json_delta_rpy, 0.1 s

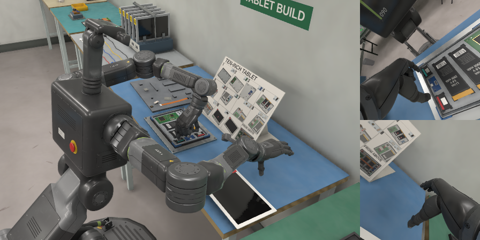R 475 -480 105, 41 -8 -91, 91 -4 42, 96, tips 15 -12 123, 21 106 124, 4 106 125, -13 107 122, -28 104 102. L 398 -116 57, 19 -3 -98, 96 -19 19, 48, tips 17 -4 125, 15 -90 126, 6 -44 74, -10 -40 66, -22 -38 59. Base. Camera -371 -975 878, 54 64 -55, 77 -64 1

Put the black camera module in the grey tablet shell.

{"left": {"position": {"x": 0.2, "y": 0.0, "z": -3.4}, "grip": 0.51}}
